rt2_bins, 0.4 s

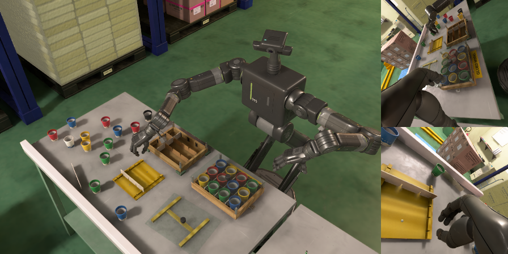R 679 -256 941, 3 -18 -98, 95 -31 9, 13, tips 15 33 124, 23 61 125, 6 61 125, -10 40 66, -21 39 60. L 353 400 1117, 0 1 -100, -50 87 0, 96, tips 15 12 123, 21 -106 124, 4 -106 125, -13 -107 122, -28 -104 102. Base. Camera 1293 935 2265, -47 -58 -66, -76 65 -4

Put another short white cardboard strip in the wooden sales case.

0 145 129 125 130 127 84 220 128 128 128 128 128 128 128 128 128 128 128 128 128 128 128 128 128 128 128 128 128 0 128 128 128 128 128 128 128 128 128 128 128 128 128 128 128 128 128 128
